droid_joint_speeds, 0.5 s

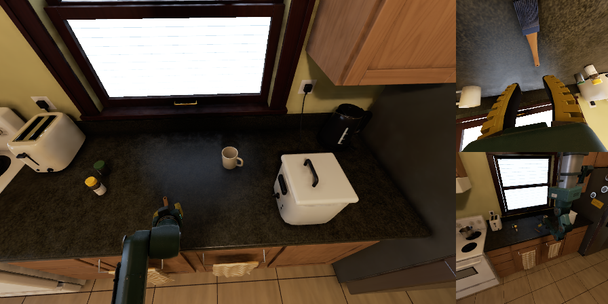R joints -74 -32 42 96 15 -64 160, 121 411 118, -4 71 -71, -100 -6 0, 44. Torso joints 503. Base. Camera 227 73 767, 23 61 -75, 94 -35 0

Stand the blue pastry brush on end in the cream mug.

[0.00, 0.00, 0.01, 0.01, 0.00, -0.01, 0.00, 0.53, -0.067, 0.000, 0.000, 0.000]
